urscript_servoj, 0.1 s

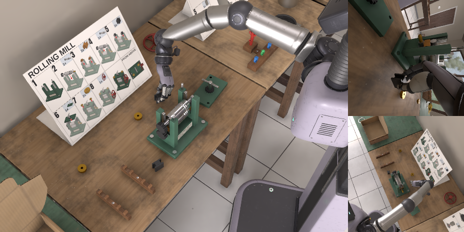R joints 105 18 17 55 22 -69 -162, 576 -117 52, 34 30 -89, -67 75 0, 15, tips 12 28 106, 18 56 107, 3 56 107, -10 70 102. Torso joints 733. Base. Camera 298 812 1241, 14 -57 -81, -97 -24 0
servoj([1.8324, 0.3078, 0.2906, 0.9539, 0.3863, -1.2111, -2.8243])
rq_move(206)
set_thumb([0.012, 0.028, 0.106])
set_index([0.018, 0.056, 0.107])
set_middle([0.003, 0.056, 0.107])
set_ring([-0.010, 0.070, 0.102])
set_torso([0.733])
set_base([0.000, 0.000, 0.0000])

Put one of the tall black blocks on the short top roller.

servoj([2.0203, 0.3346, 0.2388, 1.0983, 0.4475, -1.1343, -2.6961])
rq_move(254)
set_thumb([0.013, 0.047, 0.100])
set_index([0.018, 0.048, 0.104])
set_middle([0.003, 0.047, 0.103])
set_base([0.000, 0.000, 0.0001])
